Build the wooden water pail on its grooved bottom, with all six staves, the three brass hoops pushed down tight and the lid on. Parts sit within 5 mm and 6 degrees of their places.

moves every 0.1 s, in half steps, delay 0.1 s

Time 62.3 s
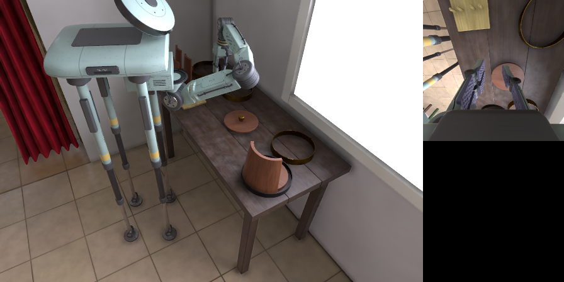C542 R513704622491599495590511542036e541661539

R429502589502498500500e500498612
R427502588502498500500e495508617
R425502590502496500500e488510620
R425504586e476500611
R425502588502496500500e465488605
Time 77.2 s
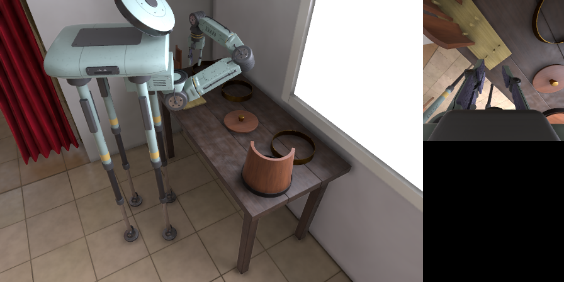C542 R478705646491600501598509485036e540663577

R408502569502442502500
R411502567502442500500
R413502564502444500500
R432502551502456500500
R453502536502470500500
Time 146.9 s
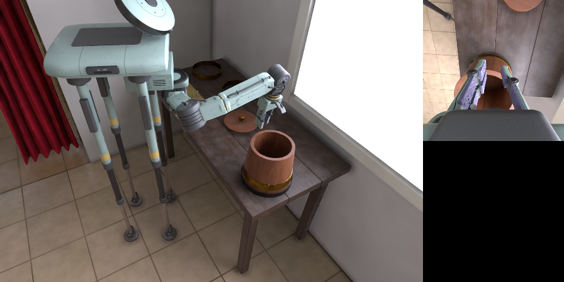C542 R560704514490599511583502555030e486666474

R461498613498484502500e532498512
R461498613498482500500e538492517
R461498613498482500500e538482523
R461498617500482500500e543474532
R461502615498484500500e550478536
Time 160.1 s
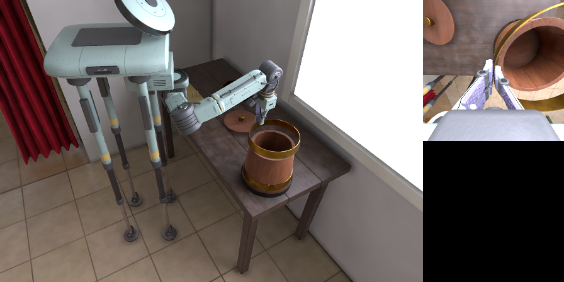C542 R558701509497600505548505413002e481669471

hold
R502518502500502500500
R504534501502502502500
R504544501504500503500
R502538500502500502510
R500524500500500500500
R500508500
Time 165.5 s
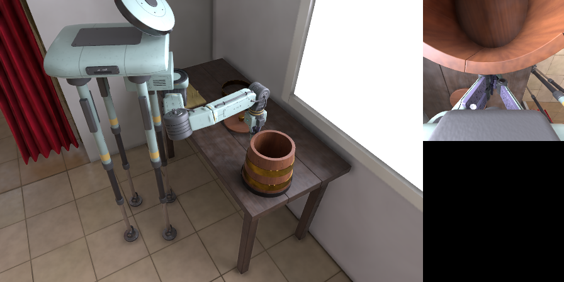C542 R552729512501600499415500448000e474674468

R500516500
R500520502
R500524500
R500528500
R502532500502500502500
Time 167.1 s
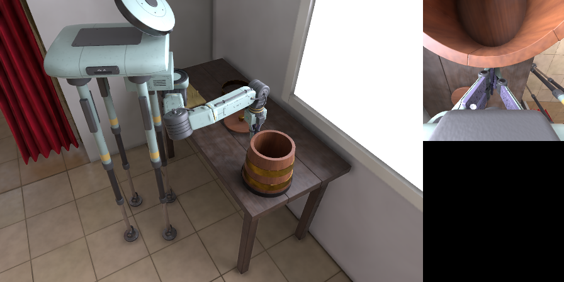C542 R552724513501600498415500448000e474673468

R509400485e503456517
R520414467e510468514
R538448438e517488507
R552480414502502502500e524506502
R559500401e531516499
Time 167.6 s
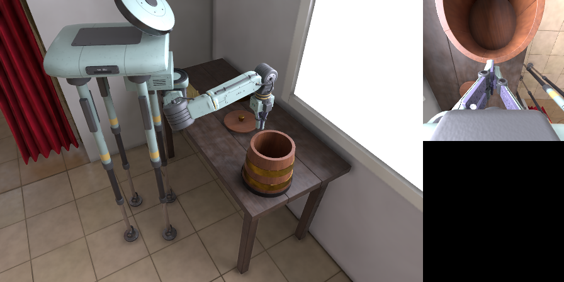C542 R557704504501600499415500448000e475664472

R559504399e534514502
R557504399498502500500e536510504
R557504401500502500500e546514506
R559504399e551510511
R559508401500502500500
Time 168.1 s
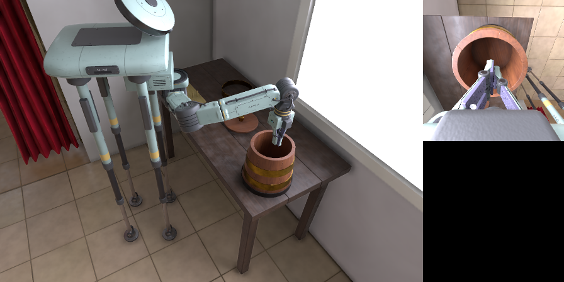C542 R572705479499600501414500450000e484668473

R556518402
R550536416498502500500
R532566445
R512590478e501540486
R500584498e485534481
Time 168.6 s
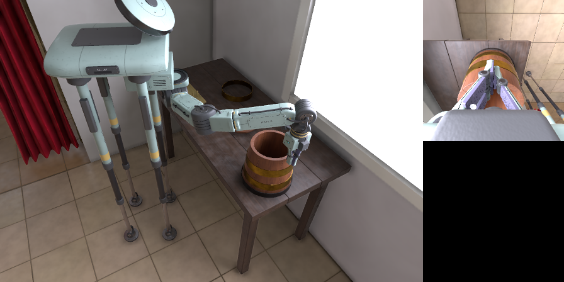C542 R583714460499600502413500451000e498674476

R497558504e484520487
R497530504e489512492
hold
hold
hold
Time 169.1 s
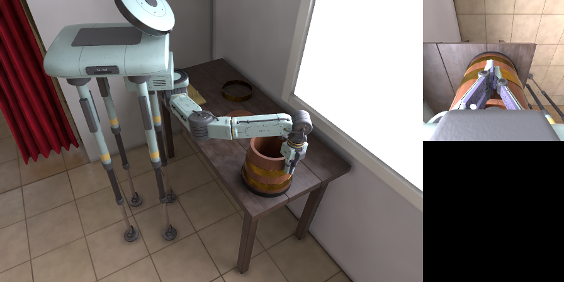C542 R583724459499600500413500451000e495679473

R502506502
R502510502
R502514502
R500514502
R500516502
R500516502
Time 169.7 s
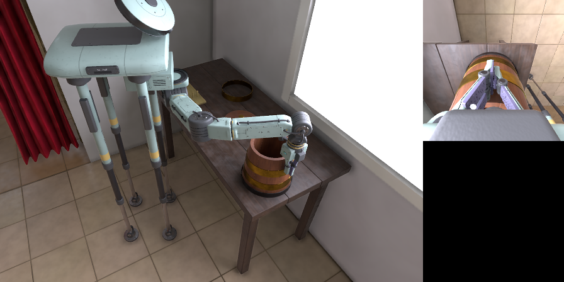C542 R583726459500600500413500451000e495680473

R500516502
R500516502
R500516502
R500516502
R500516502
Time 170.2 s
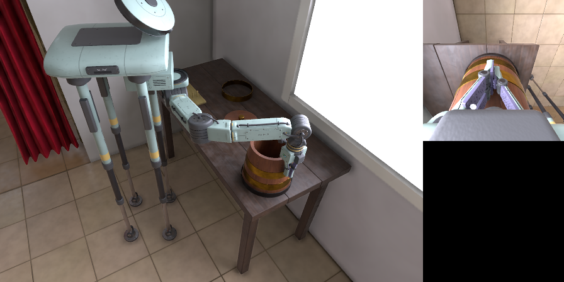C542 R583729459500600501413500451000e495682472

R500516502
R502516502
R502520502
R502524502
R501528504
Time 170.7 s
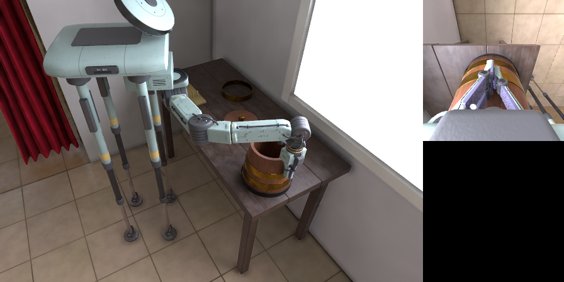C542 R583731459500600501413500451000e495683472

R501532504
R499536504
R499540504
R499544504
R499550504
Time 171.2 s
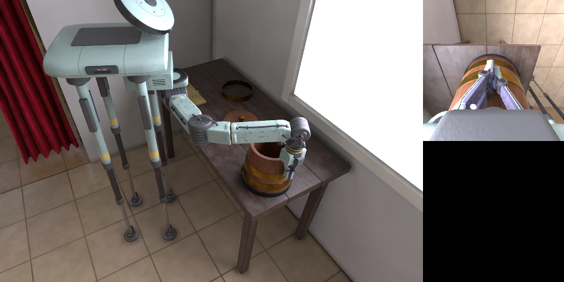C542 R583731459500600501413501451000e495683472

R502504502
hold
hold
hold
hold
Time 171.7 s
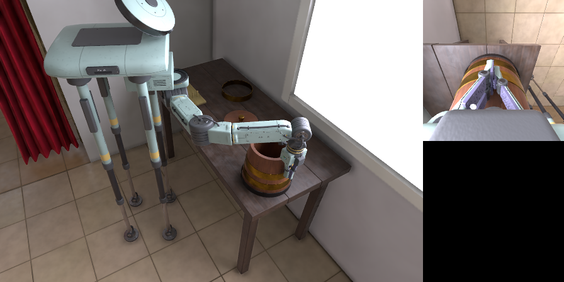C542 R583731459499600501413500451000e496684472

hold
R500486500
R502462498
R502428498e510458514
R502408500
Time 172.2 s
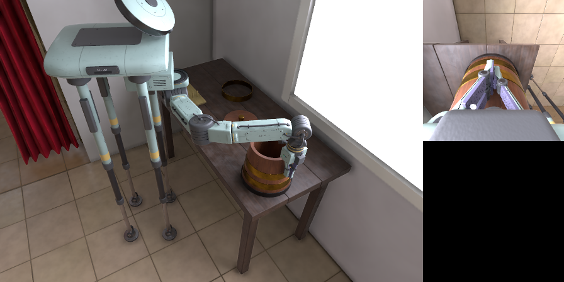C542 R583728459499600501413500451000e496682472

R497394506
R489402516500498500500
R469436545500496500500e474464499
R452472573498494500500e444478484
R441494589498494500500e433488478
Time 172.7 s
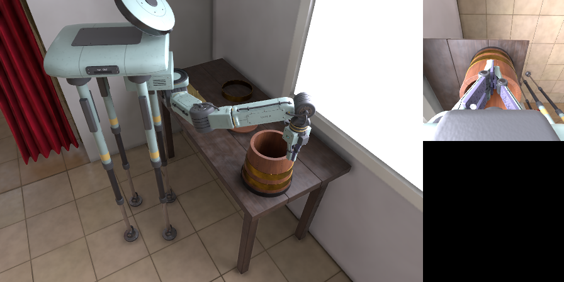C542 R581705463500600501414500450000e496671476

R439500591500494500500e438494481
R439502593500492502500e444494486
R441502591500492500500e453496489
R438504594502492500500e457494492
R439504593502494500500
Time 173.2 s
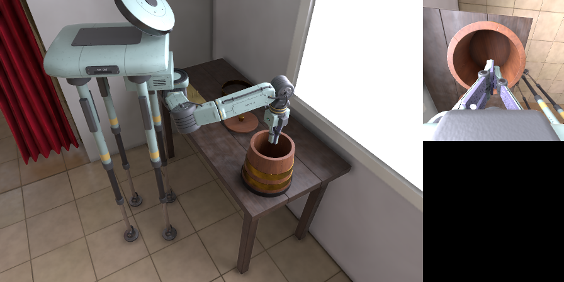C542 R566704486500600498417499444000e480668471

R439502593502494500500
R441508589500494500500
R455536569502494502500e481506494
R469568547502496502500e487520492
R484590523e492536486
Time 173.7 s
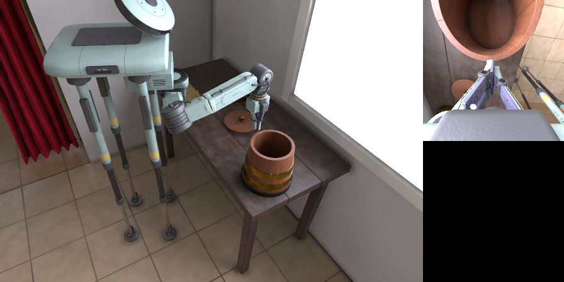C542 R551707508501600497420499440000e472667470

R494594509e497542485
R500578500
R502554498
R502528498
hold
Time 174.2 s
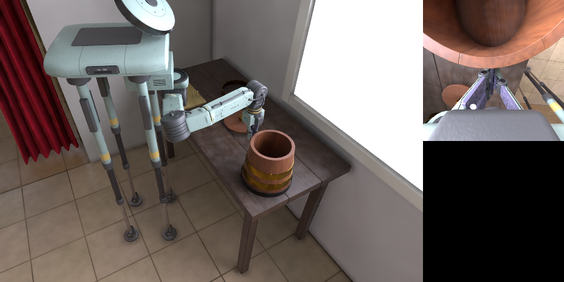C542 R549727510500600498421499439000e471676467

hold
hold
R498502500
R498508500
R500512500
R500512500
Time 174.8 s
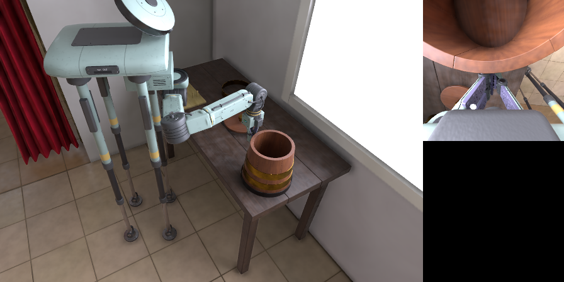C542 R549729510500600498421499439000e471677467

R500512500500500498500
R500516500
R500514498
R500516498
hold
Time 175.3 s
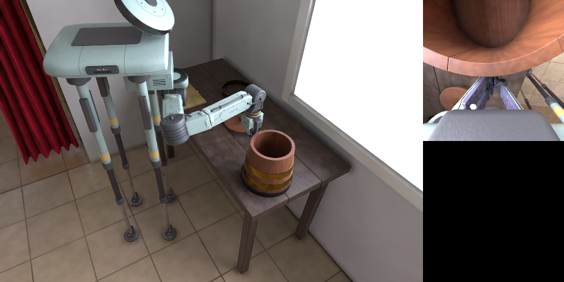C542 R549731511502600498421500439000e471678466

hold
R500494500
R498468502
R497432504e500464510
R497404504500500500530e501452514
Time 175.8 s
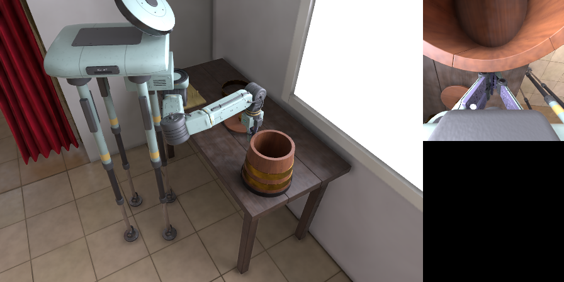C542 R549727511501600498421500439000e470678467

R499392508500496500500e505448517
R496400520500486500500e513458517
R493442552502466500500e524476513
R489486583502444500500
R486518599502432500500
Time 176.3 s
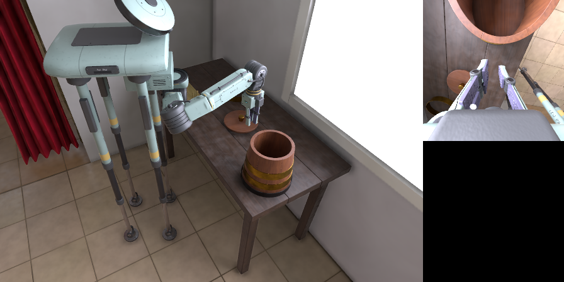C542 R548706518502600499431501427025e472667470

R486526601502430500500
R484528601502430500500e565520510
R483526603504430501500e569516514
R483526603504432501500
R486526599504432501500
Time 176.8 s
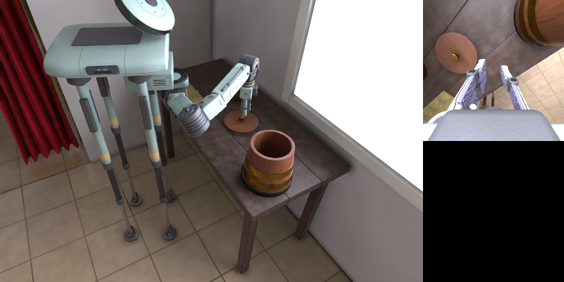C542 R544712544502600502486502401030e488672472

R486528601504430501500
R486528601504430503500e590518543
R484526599502432502500e588512551
R484526601502432500500e591516559
R484528601504432501500e589518569
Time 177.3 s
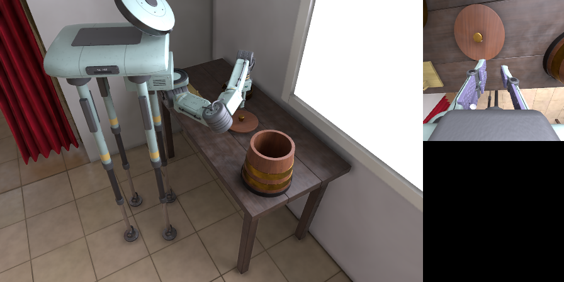C542 R540719569499600503546503411030e510676482

R484526599504432503500e584518572
R486526599504432503500e583520582
R486526601502432502500e581520592
R484526599502432502500e572518596
R484526599502432502500e564518597
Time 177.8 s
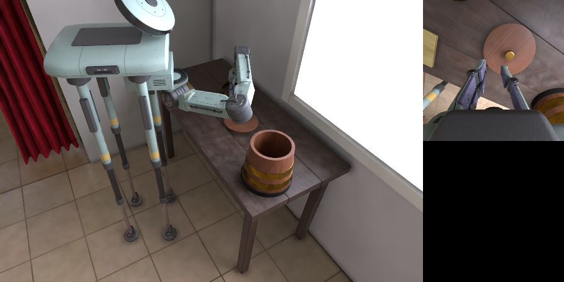C542 R536726595494600502588506454030e533681502

R484526599502432502500
R486526599502432502500
R484526601502432502500
R484528601502432500500e533518612
R484528601502430500500e524514614
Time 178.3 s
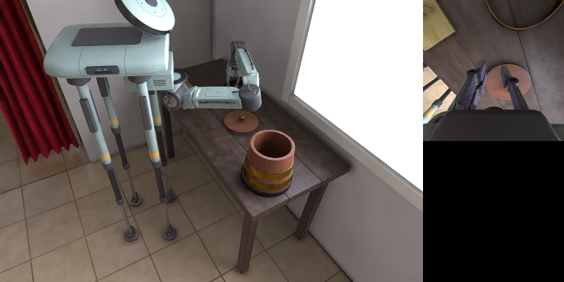C542 R532733621491600498599509512030e547686530

R486530597500432502500e516518613
R487540595500434502500e509522607
R488548587500440500500
R491548561502458500500
R496544534502476500500
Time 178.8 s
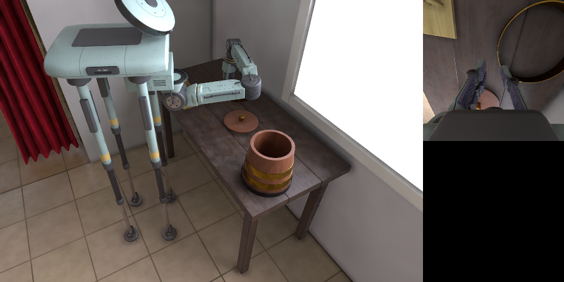C542 R528743644492599492576511564030e551691559

R502526511
R502510502
hold
hold
R500518498
R499536496
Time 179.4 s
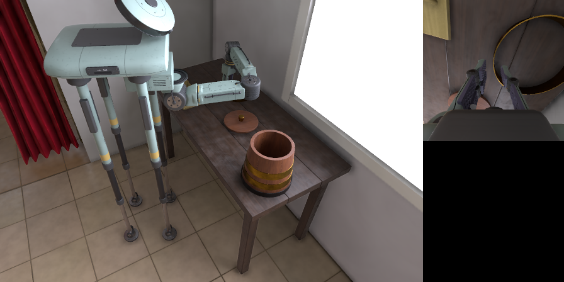C542 R528748647492599493572511568030e551695563

R497548495
R497548495e501516494
R496542497e501514496
R498536498500498498500
R498522500
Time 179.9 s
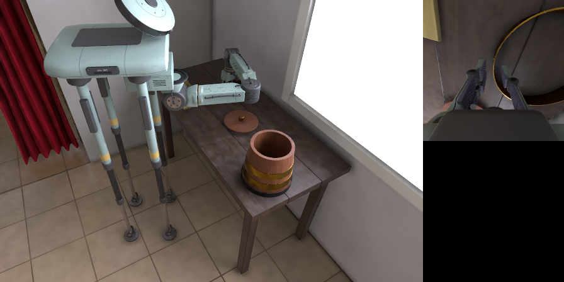C542 R527758646492599493573511568030e551699562

hold
hold
R500498500500500500470
hold
hold
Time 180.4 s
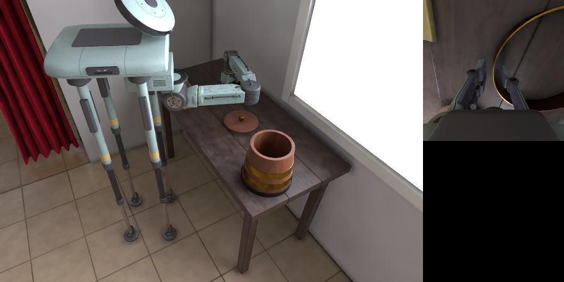C542 R527761646493600493572510569029e551701562

hold
hold
hold
hold
hold
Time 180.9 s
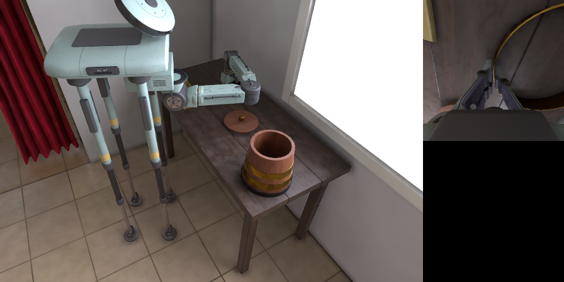C542 R527761646493600493572510569002e551701562

hold
hold
hold
hold
R500478498500502500500
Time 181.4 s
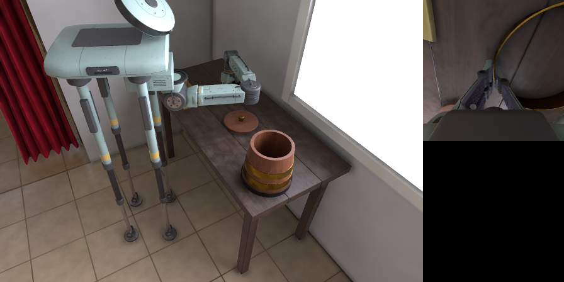C542 R527761646493600493572510569002e551701562

R501454492500504500500
R507430475502510500500
R511418453502518500500e501460451
R516418432500530498500e499456427
R519422416500536498500e494458409
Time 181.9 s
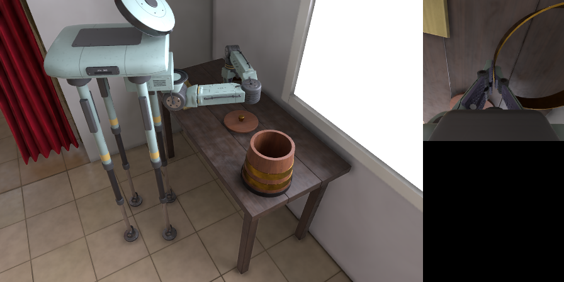C542 R528749641492600494577510563002e551696557

R520430410500538500500e488462400
R521428408500538500500e478444398
R518430410498538500500e468430399
R520430410498538500500e461438401
R520430410500538500500e456456405
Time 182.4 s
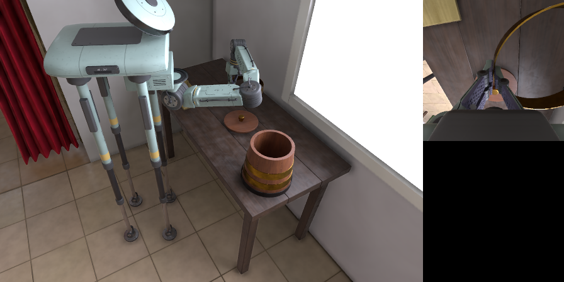C542 R533730619492600497593509535002e547682531

R521430408500540498500e452466406
R521432408498540498500e450470416
R523432405498540498500e444472417
R524438403498540500500e440478418
R522444398498540500500e435484419
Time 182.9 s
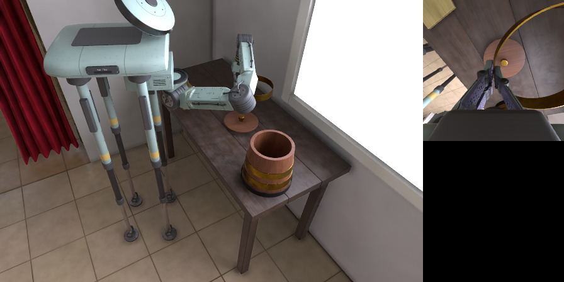C542 R538712595492600500600508501002e534674508

R523452396498540498500e421470421
R526460393498540498500e408460424
R526470391498542498500e411476431
R526480391498540500500e420496439
R527488387498540500500e425508444
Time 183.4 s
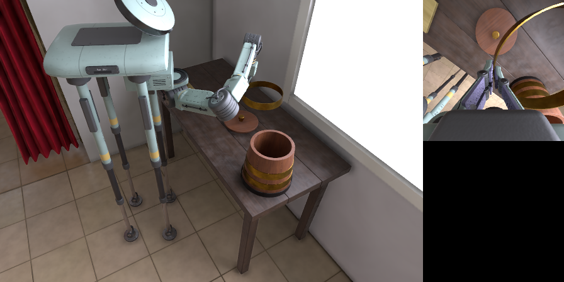C542 R544701568493600502594507465002e514667488

R527494387498540498500e424506450
R527500385498540498500e412486458
R525504383496540497500e415484466
R525506387496538497500e432496473
R527506385496538497500e445510476
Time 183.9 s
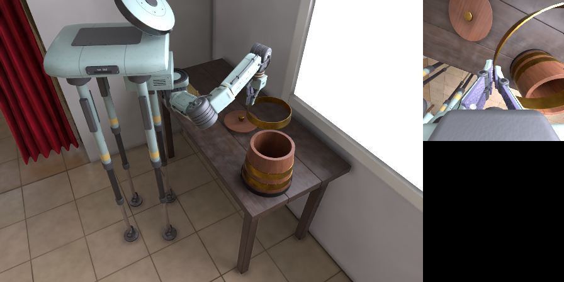C542 R551700539495600504576507435002e493667476

R526506389498538500500e455508482
R523506394498536500500e462506487
R519504416496528499500e473504491
R515502438496520497500e483502495
R508500467498510498500
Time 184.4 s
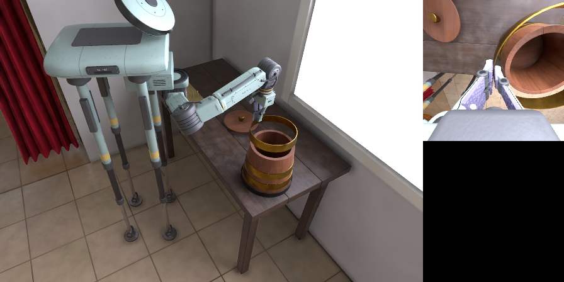C542 R557701512496600505552506415002e482669471

R502500490498504500500
hold
hold
hold
hold
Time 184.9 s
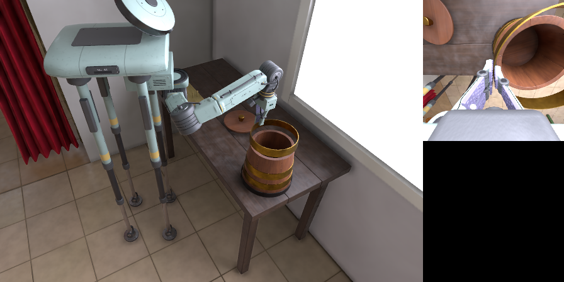C542 R558701508497600504547505412002e481669471

R500516498502500500500
R501534496506500501500e491508494
R501544496506500501500e484498497
R500538498504500501510e486494499
R500524500
hold
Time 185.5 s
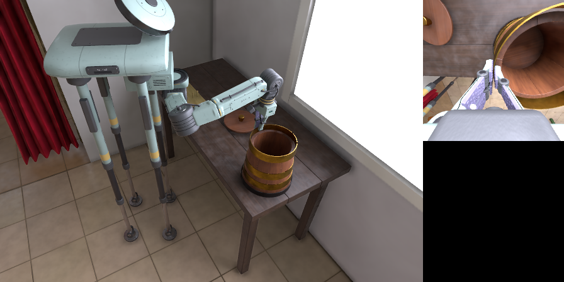C542 R558709508495600508547509412004e479670470

hold
hold
hold
R500478500
R500458500500506500484
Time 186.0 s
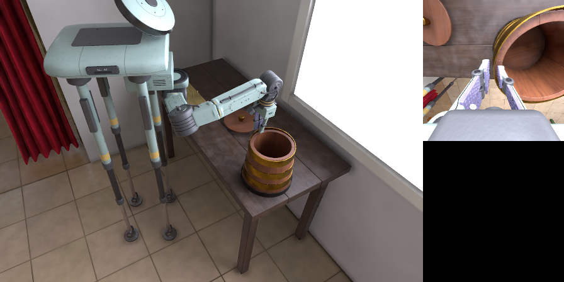C542 R558710508496600508547509412016e479670470

R498452500498528500500
R494464501496550499500
R491478503496564497500e481484503
R491490504496570497500e480490500
R491500504496570499500e480488500
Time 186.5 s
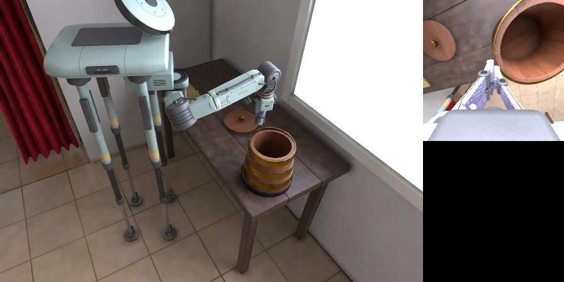C542 R557701508500600507513507401000e477665472

R491502504496570499500e488496500
R491502504496570499500e490500498
R489502504496570501500e497510495
R489500504496570501500e496496501
R491502506498570502500e498500500
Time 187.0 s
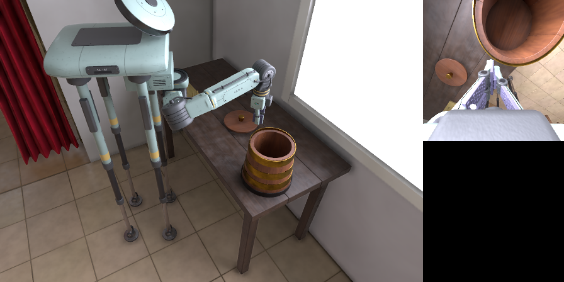C542 R554701509502600502454503412000e473664472

R491506504498566502500e500504498
R493516503498560502500
R496528501498542502500
R498534500500522502500
R500526498500508500500
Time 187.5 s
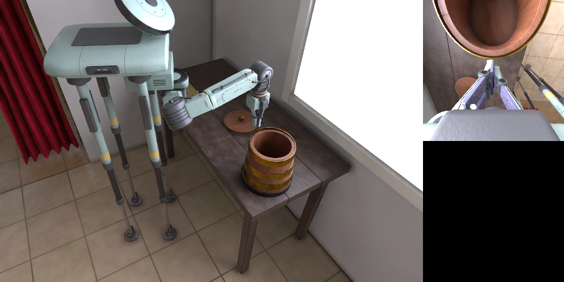C542 R552705510501600499418500443000e473664472

R500512498
hold
hold
R500502500
R500506500
R500510502
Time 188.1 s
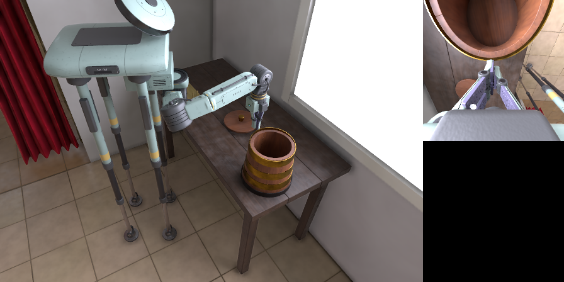C542 R552708510501600499417500445000e472665471

R498512502
R498512502
R498512502
R500512502
R500512500
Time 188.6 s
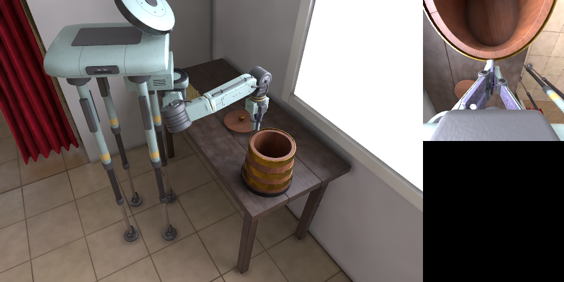C542 R552710510502600498417500445000e472667470

R500514500
R500514500
R500514500
R500512500e498500500
R500512500e498500500
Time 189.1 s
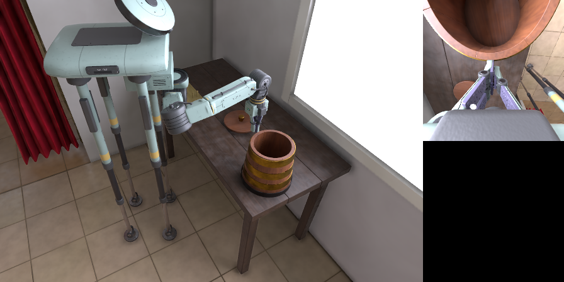C542 R552714510501600499417500445000e472668470

R500512500
R500514500
R500514500
R500518498
R500522498
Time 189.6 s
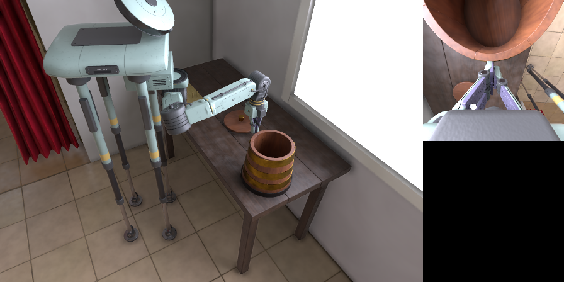C542 R552716511502600498417501445000e472668470

R500526498
R500530498501500504500
R500534498
R500538498
R502504498500500500500
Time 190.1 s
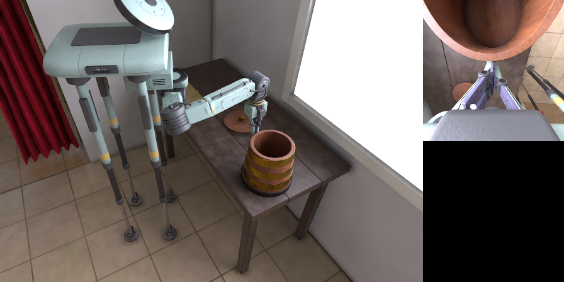C542 R552716511503600497417501445000e472669470

R502502498504500503500
hold
hold
hold
R500506498500500502500
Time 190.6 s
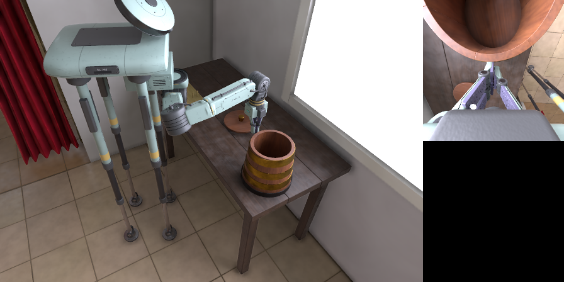C542 R552716511503600498417501445000e472669469

R498504498
R498486500501500504500
R498466498
R509446481502502502500
R522442459500504500500e506476509
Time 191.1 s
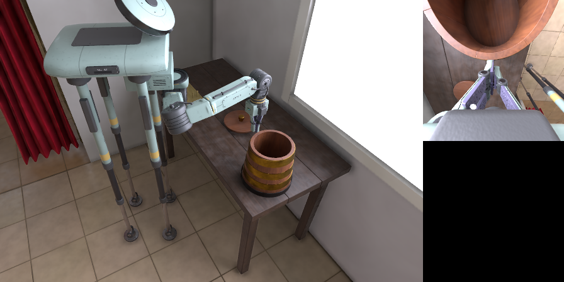C542 R552711510501600499417500445000e473668470

R536462433502506500500e513488506
R546486415502508502500e520500504
R552500404500510502500e528510501
R555502400500510502500e532508504
R554504402500510500500e538510505
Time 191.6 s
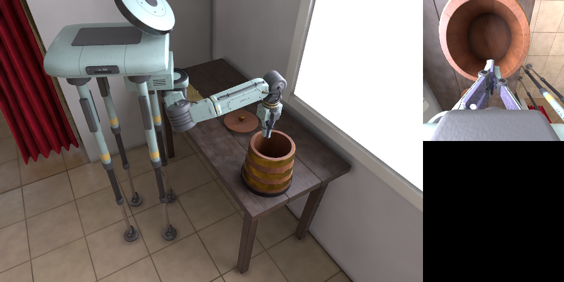C542 R562705491499600500413499451000e477666471

R555504398498510500500e543510508
R553504400498510500500e551510509
R552504404500508500500e554508514
R546514417500508500500
R534524435498506500500
